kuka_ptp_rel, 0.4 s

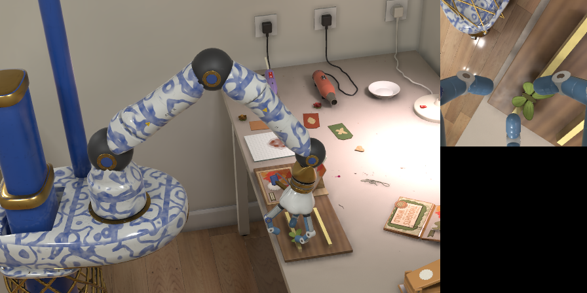R joints 2 45 1 98 -4 49 -9, 491 -20 46, -22 -3 -98, 96 17 -22, 49, tips 0 -33 133, 29 16 133, -28 16 133. Torso joints 498. Base. Camera 399 -1491 1292, -4 84 -55, 100 1 -6

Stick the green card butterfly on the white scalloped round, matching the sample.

PTP_REL {A1 0.08, A2 0.45, A3 -0.05, A4 -0.27, A5 0.00, A6 -0.17, A7 -0.11}
GRIP(49.7)
